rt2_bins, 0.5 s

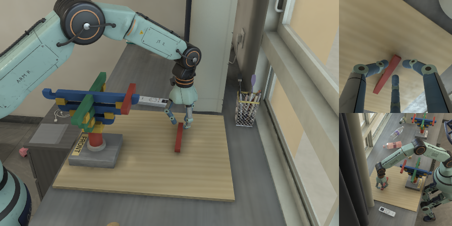R 561 144 859, 1 0 -100, 92 -39 1, 37, tips 0 -27 147, 23 13 146, -23 13 146. Base. Camera 253 -696 1466, 25 80 -54, 96 -28 3

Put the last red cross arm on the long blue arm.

0 129 128 112 128 128 128 189 128 128 128 128 128 128 128 128 128 128 128 128
